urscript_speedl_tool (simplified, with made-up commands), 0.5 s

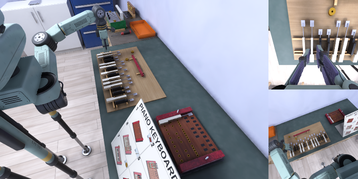R -231 540 929, 0 100 -1, 29 -1 -96, 19. Base. Camera 641, -3 73 68, 100 4 0

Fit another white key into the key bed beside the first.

speedl(in_tool([-0.019, -0.057, 0.036, 0.00, 0.00, 0.00]), a=5)
rq_move(214)
set_base([0.000, 0.000, 0.000])
